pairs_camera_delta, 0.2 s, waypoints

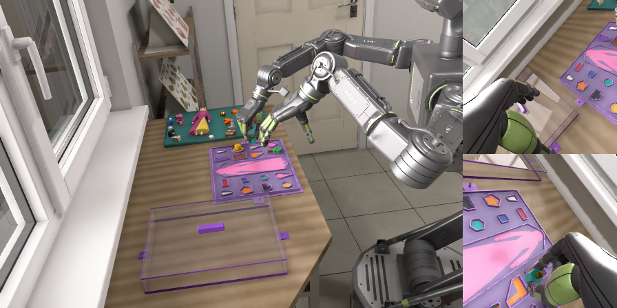R 73 -56 1462, 11 86 49, -83 35 -43, 8, tips 15 30 124, 16 61 126, 7 45 63, -10 42 56, -22 42 51. L 149 -39 1094, 11 86 49, 97 1 -24, 96, tips 15 12 123, 21 -106 124, 4 -106 125, -13 -107 122, -28 -104 102. Base. Camera 762, -11 -86 -49

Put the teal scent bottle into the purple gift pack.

R: position x=+11 y=+28 z=-50 rotation rx=-0.3 ry=-0.2 rz=-0.4 grip=-8 thumb thumb_x=+1 thumb_y=+12 thumb_z=-3 index index_x=+2 index_y=-11 index_z=-3 middle middle_x=+0 middle_y=+0 middle_z=+0 ring ring_x=+0 ring_y=+2 ring_z=-1 little little_x=+1 little_y=-1 little_z=+0 | L: position x=+0 y=+2 z=+0 rotation rx=-0.1 ry=+0.0 rz=-0.1
